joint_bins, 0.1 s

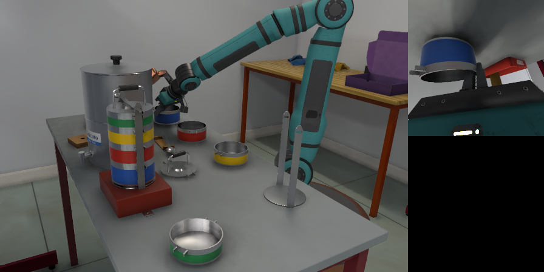R joints 48 -11 133 -46 26 64, 385 -458 57, 18 -66 -73, 97 26 0, 4. Camera 1166 758 481, -61 -72 -34, -77 64 2

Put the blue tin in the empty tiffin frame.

123 122 127 132 136 127 0
